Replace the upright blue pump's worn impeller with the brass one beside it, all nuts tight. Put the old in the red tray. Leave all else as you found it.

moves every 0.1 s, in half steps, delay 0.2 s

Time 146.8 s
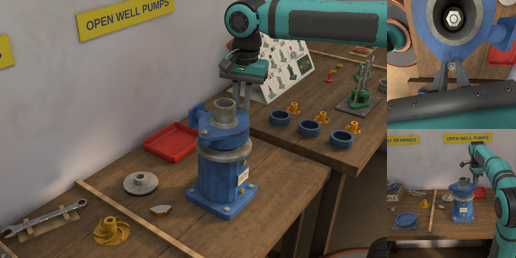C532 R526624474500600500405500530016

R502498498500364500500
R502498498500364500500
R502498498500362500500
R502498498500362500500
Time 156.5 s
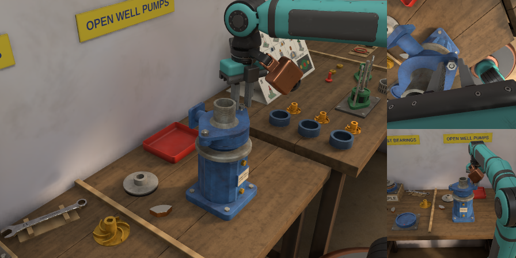C532 R526623474500600500594500535026

R502498498500638502500
R502498498500638502500
R502498500500638500500
R502498500500636500500
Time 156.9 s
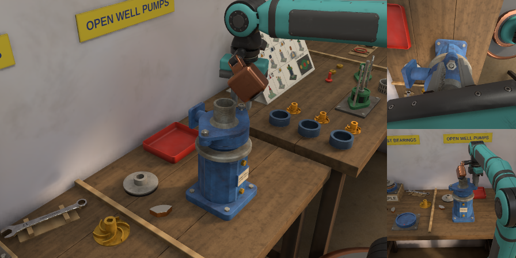C532 R526623474500600500589500454026

R502498498500636502500
R502498498500636502500
R502498498500638502500
R502498500500638500500
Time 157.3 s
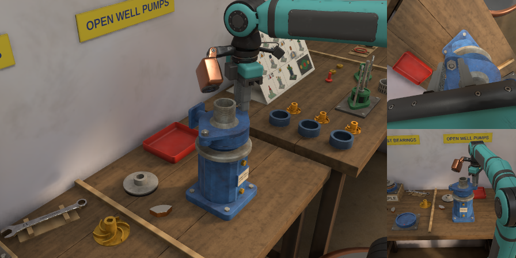C532 R526623474500600500526500403026

R502498500500638500500
R502498500500636500500
R502498498500636500500
R502498498502636500500
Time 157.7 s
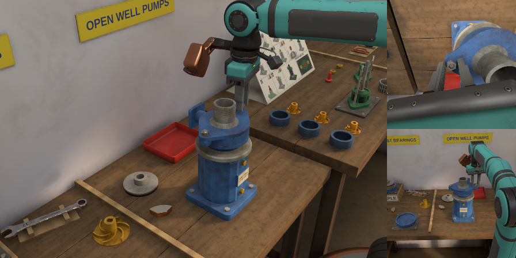C532 R526623474500600500446500416026

R502498498502638500500
R500498498502638500500
R500498498500638500500
R502498500500636500500
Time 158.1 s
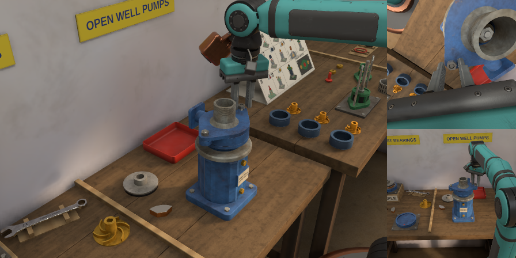C532 R526623474500600500401500483026

R502496500500636500500
R502496500500636500500
R502498498500638500500
R502498498500616500500
